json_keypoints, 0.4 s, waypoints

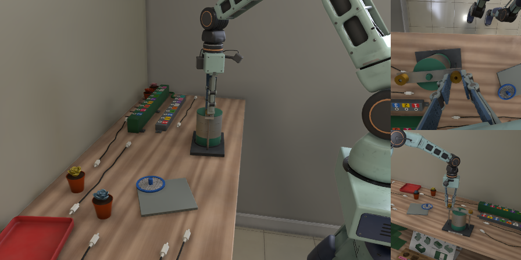R 492 -266 1030, 0 1 -100, -39 92 1, 26. Base. Camera 267 733 1391, 24 -88 -40, -96 -28 3
{"arm": {"points": [492.8, -267.3, 1149.8, 501.3, -287.6, 1029.6, 483.1, -245.2, 1030.0]}, "base": [0.0, 0.0, 0.000]}

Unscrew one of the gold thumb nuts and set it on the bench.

{"arm": {"points": [501.0, -259.1, 1171.1, 506.3, -275.4, 1050.9, 494.8, -240.8, 1051.2]}, "base": [0.0, -0.1, 0.000]}
